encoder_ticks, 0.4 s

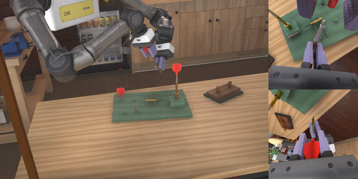R joints 52 17 -55 105 -125 91 155, 503 19 214, 18 39 -90, -98 -2 -21, 26. L joints 44 37 -61 106 -114 52 146, 517 68 133, 27 -66 -70, -96 -13 -25, 7. Torso joints 611. Base. Camera 1176 -883 620, -58 67 -46, 78 63 -6
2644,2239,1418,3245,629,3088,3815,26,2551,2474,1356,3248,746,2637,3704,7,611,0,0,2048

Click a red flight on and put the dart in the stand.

2638,2237,1415,3240,622,3078,3810,23,2551,2474,1356,3248,746,2637,3704,0,611,0,0,2048
